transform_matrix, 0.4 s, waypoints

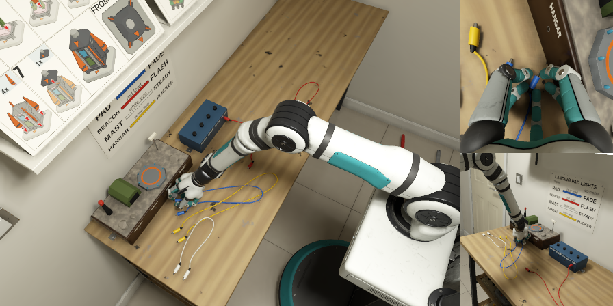R 750 164 24, 45 37 -81, 41 -89 -18, 31, tips 0 -24 147, 22 -7 147, 14 19 147, -13 19 146, -22 -7 146. Base. Camera 265 502 1190, 31 -44 -84, -85 -52 -4
matrix: 0.790 0.412 0.454 0.750 0.250 -0.893 0.375 0.164 0.560 -0.183 -0.808 0.024; gripper: 0.031; thumb: 0.000 -0.024 0.147; index: 0.022 -0.007 0.147; middle: 0.014 0.019 0.147; ring: -0.013 0.019 0.146; little: -0.022 -0.007 0.146
base: 0.000 0.000 0.000

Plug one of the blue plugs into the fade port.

matrix: 0.790 0.412 0.454 0.746 0.250 -0.893 0.375 0.162 0.560 -0.183 -0.808 0.018; gripper: 0.009; thumb: 0.000 -0.012 0.146; index: 0.012 -0.004 0.147; middle: 0.008 0.011 0.147; ring: -0.009 0.013 0.147; little: -0.015 -0.005 0.147
